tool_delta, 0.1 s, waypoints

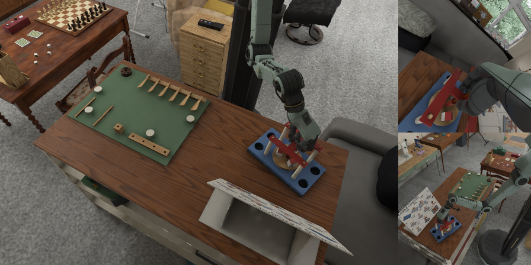R 392 815 521, -5 100 -5, 69 0 -73, 19, tips 19 34 149, 30 73 149, 8 72 149, -13 52 68. Base. Camera 1851, 2 82 57, 100 -2 0

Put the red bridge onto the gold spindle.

R500500499499499500505t500498500i500503500m500502501r500499501 B500500500
